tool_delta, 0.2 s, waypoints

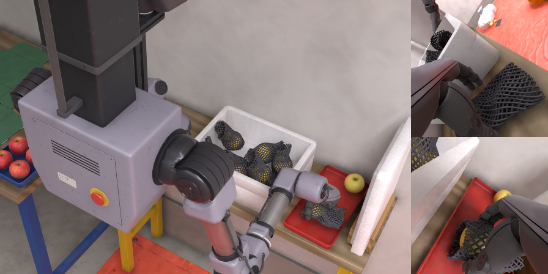R 378 1340 1117, 0 100 0, 64 0 77, 61, tips 15 7 125, 24 84 126, 5 82 126, -11 40 63, -27 38 57. L -46 1335 1381, 16 97 20, -79 0 61, 82, tips 15 2 124, 25 -95 126, 5 -95 126, -11 -40 66, -27 -38 59. Base. Camera 1376, 2 69 73, 100 -3 0

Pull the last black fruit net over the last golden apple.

R500500500500500500485t501512500i499494500m500494499r500500498l500500498 L500500500500500500499t500500500i500500500m500500500r500500500l500500500
